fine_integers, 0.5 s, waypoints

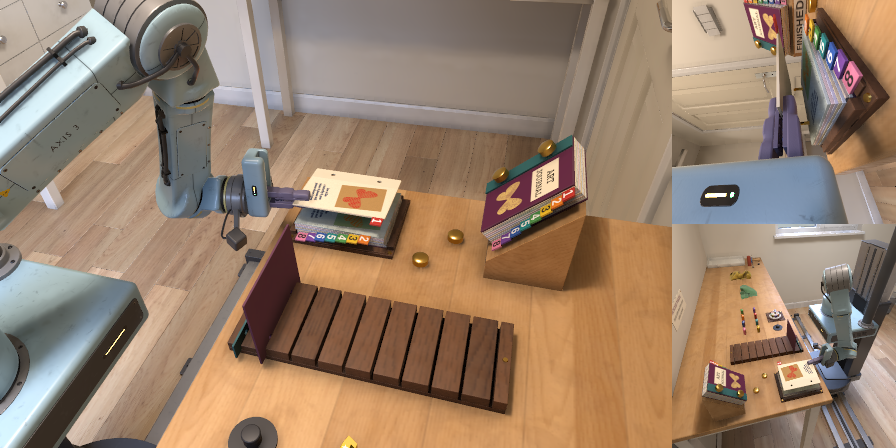R 374 409 67, 99 16 -2, 0 -11 -99, 2. Base. Camera 653 -213 611, -26 70 -66, 95 29 -6
37443,40858,6689,-13706,10463,-11625,166,0,0,0

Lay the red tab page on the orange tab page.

37490,40918,5025,-13689,10470,-11609,0,0,1,0
